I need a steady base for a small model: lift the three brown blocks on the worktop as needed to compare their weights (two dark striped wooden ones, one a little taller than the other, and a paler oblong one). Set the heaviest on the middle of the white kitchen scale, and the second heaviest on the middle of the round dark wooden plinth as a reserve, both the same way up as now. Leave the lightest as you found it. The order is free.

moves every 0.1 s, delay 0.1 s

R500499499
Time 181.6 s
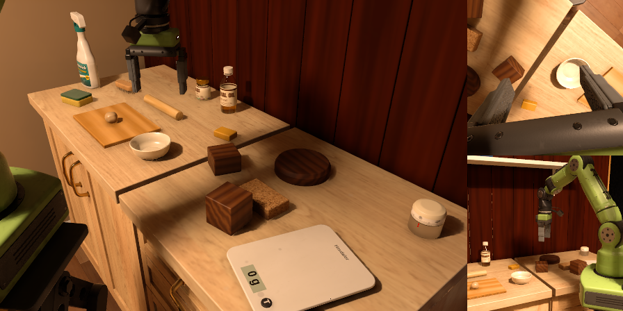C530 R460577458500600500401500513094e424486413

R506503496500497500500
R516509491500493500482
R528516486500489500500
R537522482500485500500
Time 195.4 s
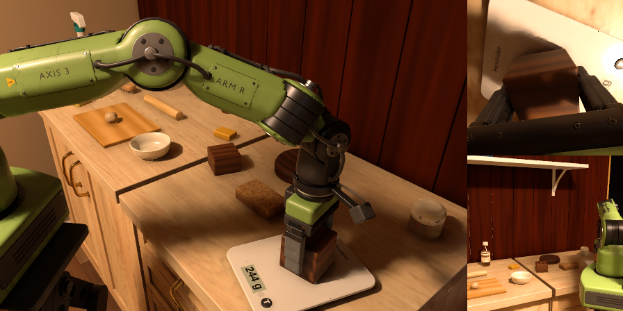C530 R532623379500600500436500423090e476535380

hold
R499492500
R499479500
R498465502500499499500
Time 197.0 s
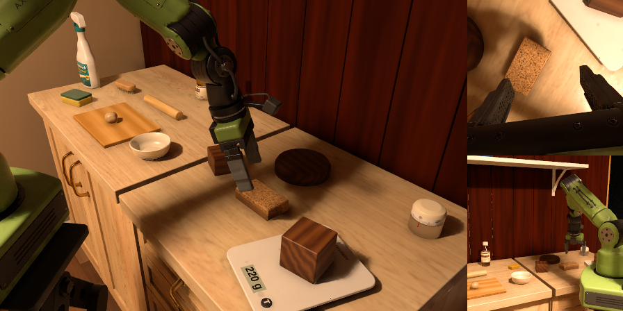C530 R508608421532595494482500402094e444508424

R473503547499484490500
R473503547500484490500
R473503547500484490500
R473503547501484490500
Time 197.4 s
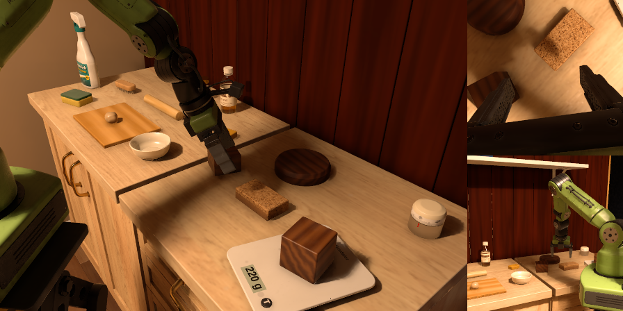C530 R497609441545589502505500400094e430508435

R472503549502484490500
R475502544502486491500
R480502535502488493500
R487501522501492496500
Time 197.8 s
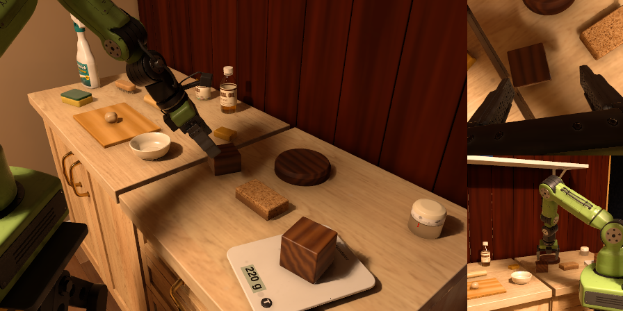C530 R486611460555582515526500403094e416511443

R494500509501496498500
hold
hold
hold
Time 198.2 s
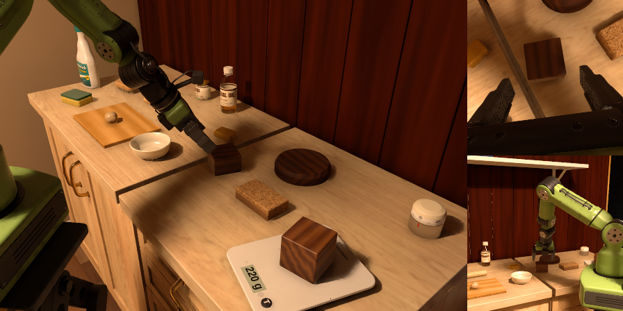C530 R484611464556581519531500405094e412512444

hold
hold
R502499499
hold
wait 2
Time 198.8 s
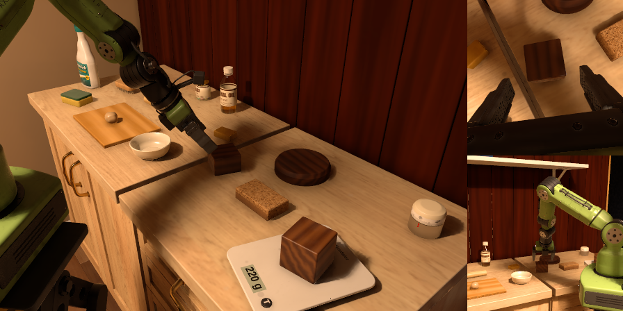C530 R484611464556581519531500405094e412512444

R505508500
R510518502
R516527504499501501500
R519531506
R518528505
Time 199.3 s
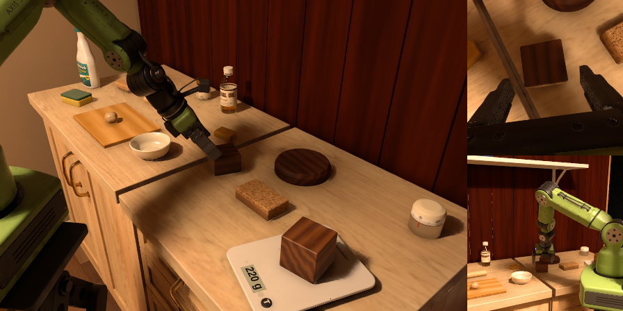C530 R488618465556581518531500405094e416519447

R514522503
R509514502
R505509501
R502504500
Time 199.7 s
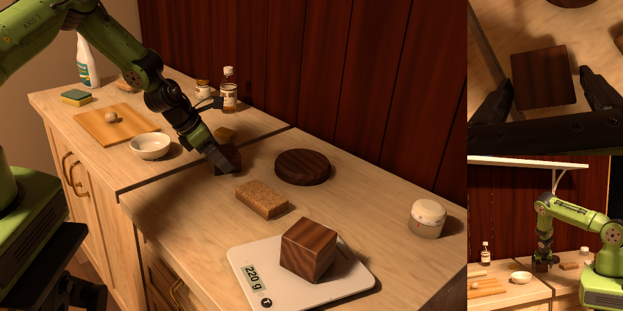C530 R494628467556581517530499405094e422529449

R501501500
hold
R500499499501500500460
R500499499501500500460
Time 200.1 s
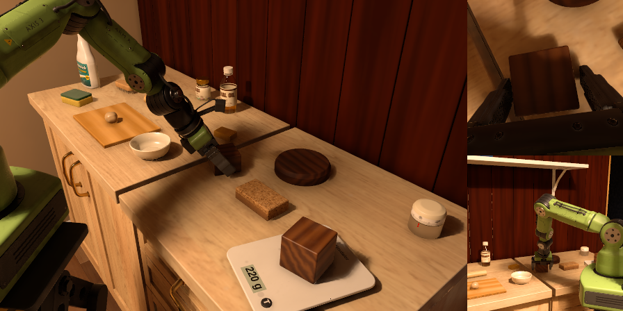C530 R495629468556581517531500405094e423530449

R500499499500500500460
hold
R500498499500500500460
R500498499500500500460
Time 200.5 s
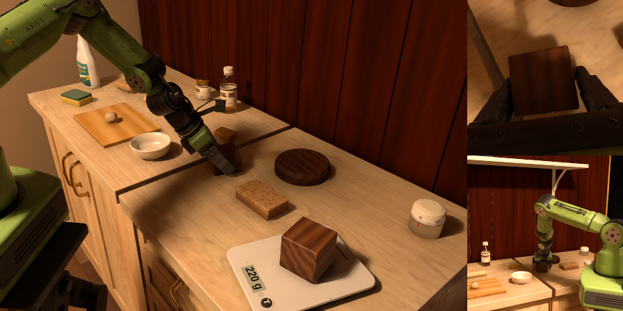C530 R495629468556581518531500405074e423530449

R500498499500500500490
R500498499500500500490
R499497499500500500490
R499490499
R500481499
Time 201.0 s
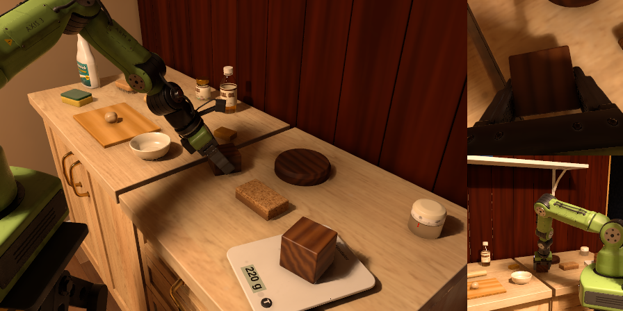C530 R495629467555581517531500405074e423530449

R500475499
R500476499
R500484499
R500493499
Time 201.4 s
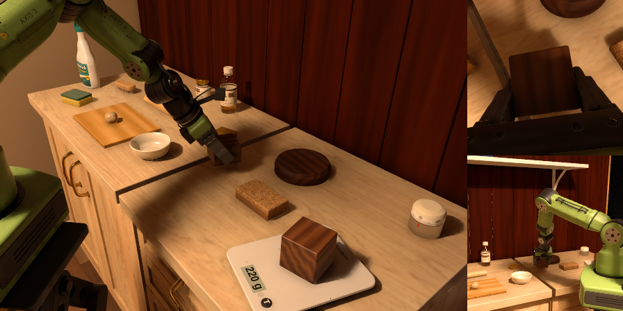C530 R495621467555581518531500405074e422523447

hold
hold
R512493498501498499500
R526489497501496499500
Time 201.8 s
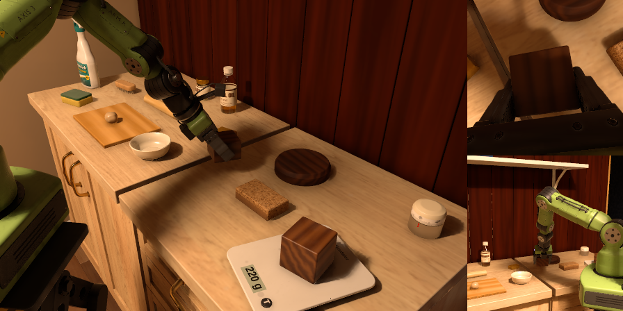C530 R495620467555581518531500405074e421522447

R542486494500495500500
R550487494500494500500
R555490493500493500500
R555494493501493500500
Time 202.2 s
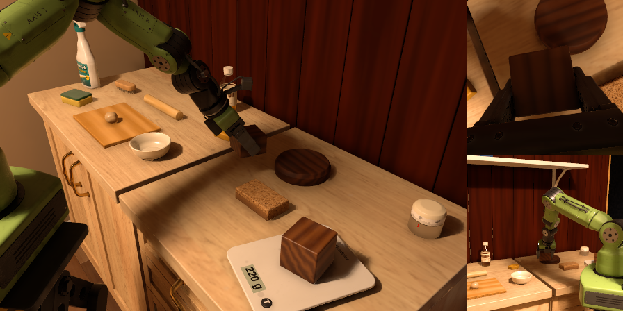C530 R515615466554581522539499408074e437524441

R555497493501493500500
R554499493501493500500
R547501494501494499500
R537504495501495499500
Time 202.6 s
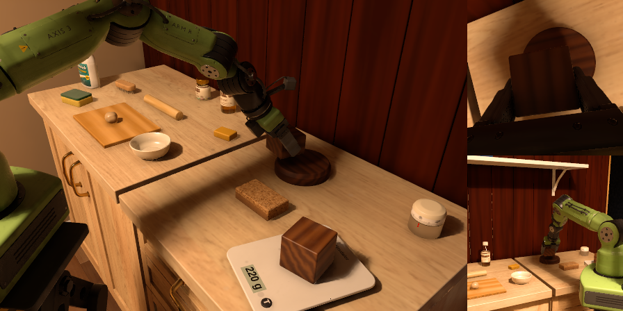C530 R535615463551581527547500412074e451531433

R523510498
R512514499500498500500
R504513500
R501509500
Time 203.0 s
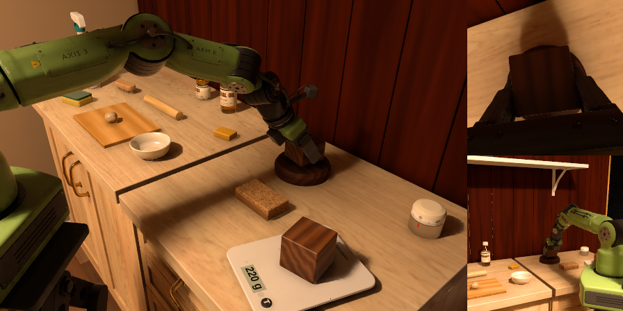C530 R544620463550581529550499414074e461543424

R499504499
hold
hold
hold
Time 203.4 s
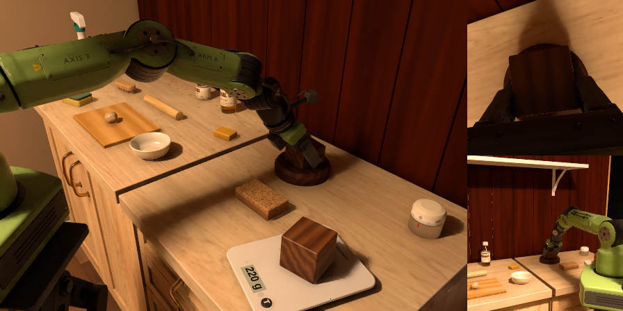C530 R545622463550581529550500414074e462545424

hold
hold
R499499499500500500520
hold
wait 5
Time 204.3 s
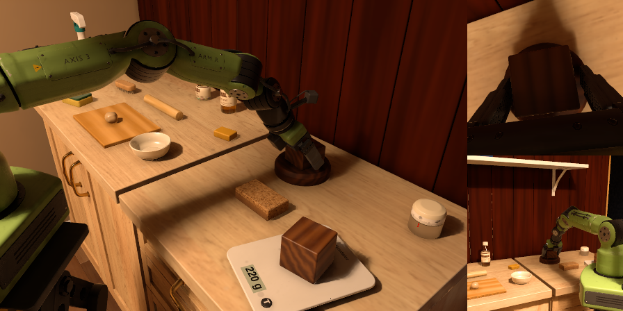C530 R545622463550581529550500414094e462546424

hold
R496493498
R490483495
R484471491
R478462487
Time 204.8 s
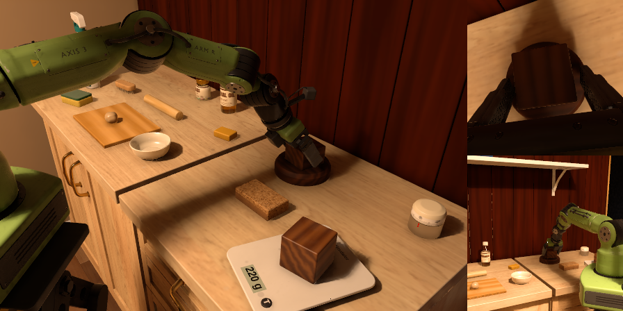C530 R542618461550581529551500414094e461542425

R473458484
R470458482500500500500
R472464483
R477471486
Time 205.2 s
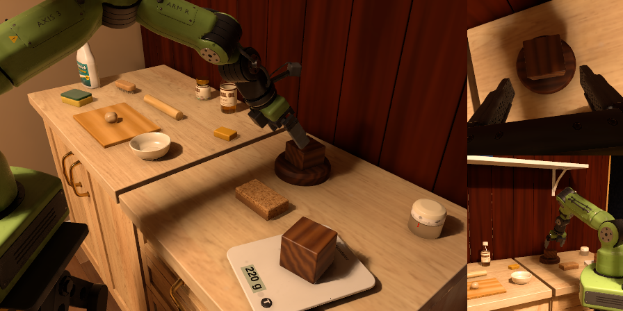C530 R531600454551581530551500414094e448519429

R484481491
R492491495
hold
hold
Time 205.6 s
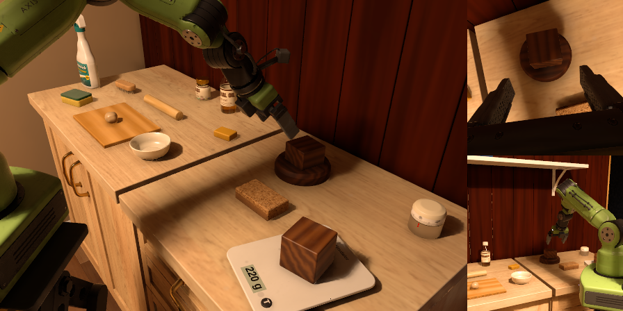C530 R526596452551581530551500414094e445513428

hold
hold
hold
hold
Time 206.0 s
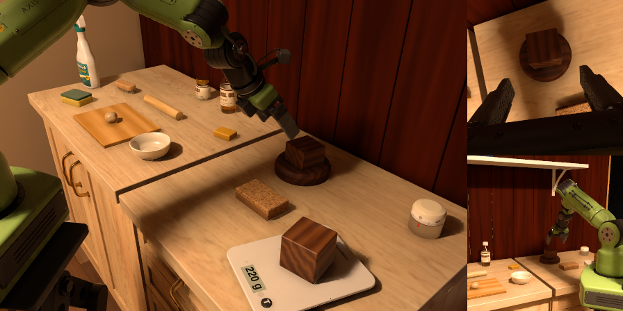C530 R527596452551581529551500414094e445513428

hold
hold
hold
hold
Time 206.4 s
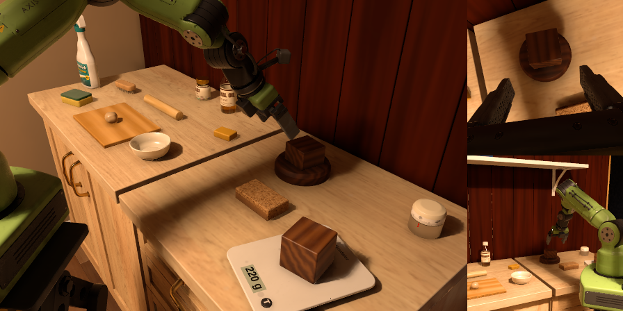C530 R527596452551581529551500414094e445513428

done
